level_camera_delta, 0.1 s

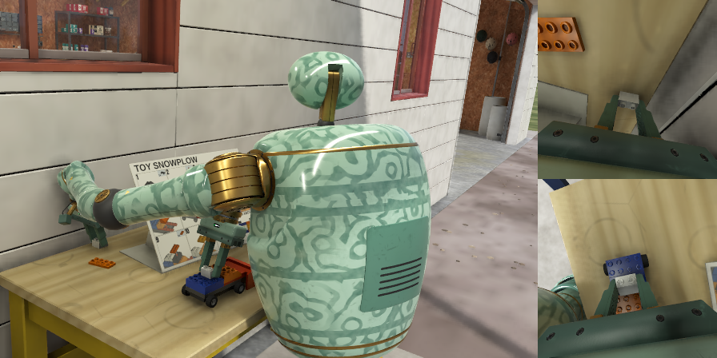R -100 520 1124, -21 94 -26, -79 -1 61, 31. L -447 569 1375, 19 94 29, -84 0 55, 31. Base. Camera 590, 2 25 97, 100 -8 0

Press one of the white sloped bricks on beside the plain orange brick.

R501510500501500499487 L499500500500500500487 B500500500
